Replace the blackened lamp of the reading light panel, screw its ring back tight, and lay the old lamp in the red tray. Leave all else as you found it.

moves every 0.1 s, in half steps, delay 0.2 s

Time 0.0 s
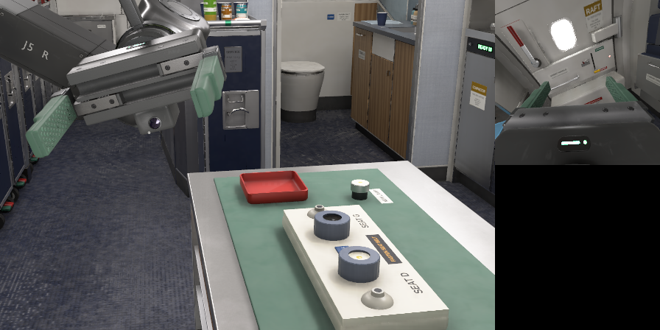C519 R478528352498513401403525506110e399480414

hold
R504502502503502490500
R511508505507504477500
R521516511514510455500
R534524517518516433500
R543532526523524420500
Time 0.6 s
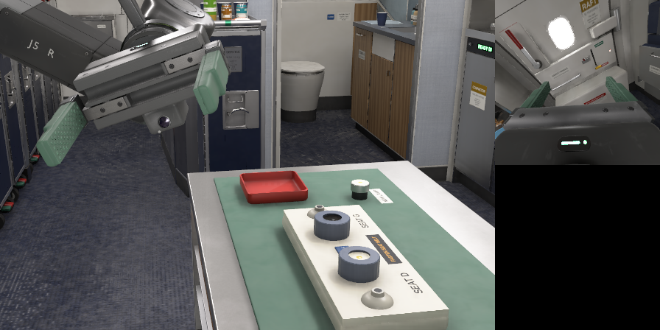C519 R481530353497519402410543511110e402480414

R548538533526530412500
R551540541528536409500
R552540548528540409494
R554542558529546412500
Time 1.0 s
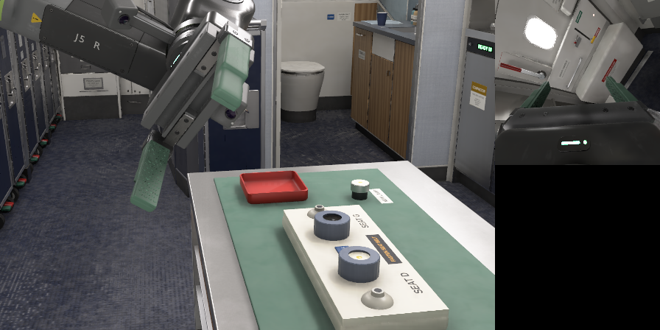C519 R492538360494540408460583539110e411481415

R553544565531550415485
R554544570532554418500
R554542579532560422488
R553542587532566427500
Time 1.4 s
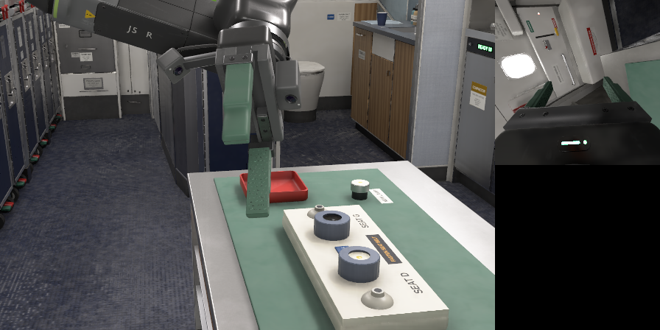C519 R502547373496560420525578557095e418482417

R552542593534568432491
R551538599536570437500
R547536602535574444492
R544534605535574453500
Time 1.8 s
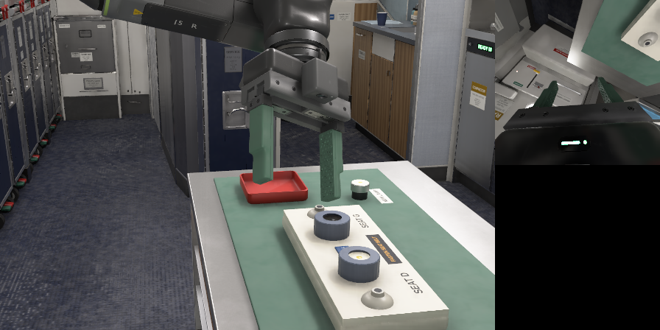C519 R516557395499582442589527537078e429486422

R540532607536574460493
R535530609535574466500
R531528612534572472500
R528526613533572479500
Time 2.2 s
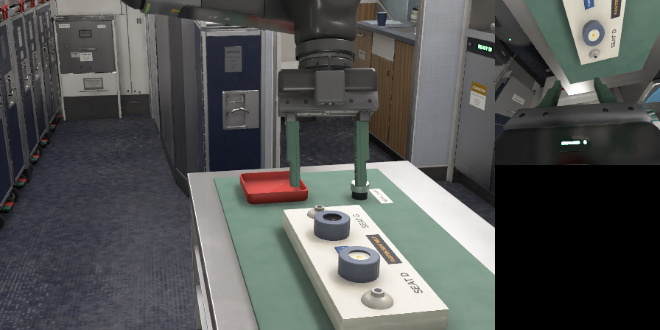C519 R525564416500593463599496490063e435488425

R524526613534572486500
R520524606532568489500
R515518595528560494500
R508516569520544496500
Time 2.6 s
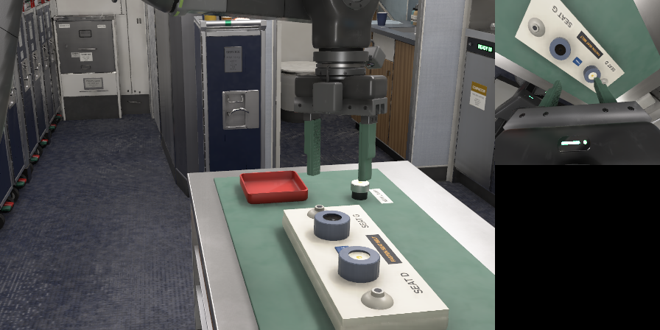C519 R532570442500599487578492438063e442492431

R503518538512524499500
R499514515506510501500
hold
hold
